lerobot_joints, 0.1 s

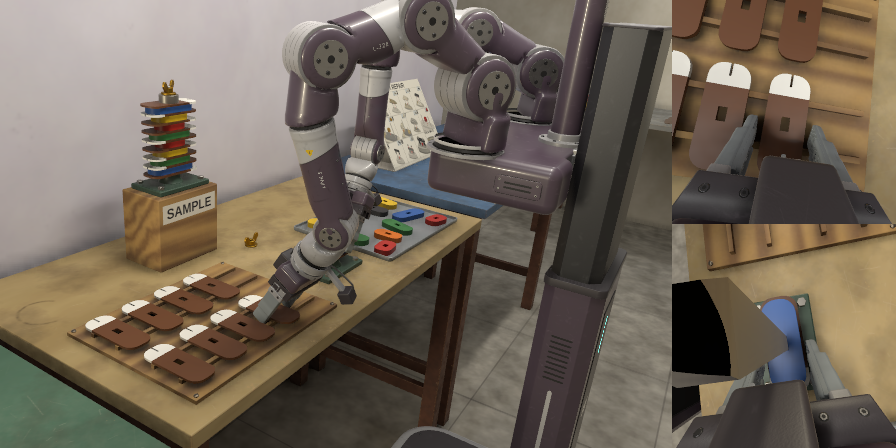R joints -32 63 14 102 -61 -29 3, 353 105 835, -1 50 -87, 100 1 0, 52. L joints 56 52 46 99 -40 -44 -21, 310 381 808, 53 -1 -85, -1 -100 0, 63. Torso joints 804. Base. Camera -276 1169 1347, 48 -80 -35, -84 -53 7
{"right_j1.pos": -31.7, "right_j2.pos": 63.4, "right_j3.pos": 13.8, "right_j4.pos": 101.5, "right_j5.pos": -61.1, "right_j6.pos": -29.3, "right_j7.pos": 2.5, "right_grip.pos": 56, "left_j1.pos": 55.8, "left_j2.pos": 52.4, "left_j3.pos": 45.8, "left_j4.pos": 98.9, "left_j5.pos": -39.9, "left_j6.pos": -43.9, "left_j7.pos": -20.6, "left_grip.pos": 67, "t1.pos": 803.8, "forward.pos": 0.0, "left.pos": 0.0, "turn_left.pos": 0.0}

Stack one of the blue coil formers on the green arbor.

{"right_j1.pos": -31.7, "right_j2.pos": 63.4, "right_j3.pos": 13.7, "right_j4.pos": 101.6, "right_j5.pos": -61.2, "right_j6.pos": -29.3, "right_j7.pos": 2.6, "right_grip.pos": 60, "left_j1.pos": 55.8, "left_j2.pos": 52.5, "left_j3.pos": 45.7, "left_j4.pos": 98.8, "left_j5.pos": -40.1, "left_j6.pos": -43.7, "left_j7.pos": -20.4, "left_grip.pos": 24, "t1.pos": 803.8, "forward.pos": 0.0, "left.pos": 0.0, "turn_left.pos": 0.0}
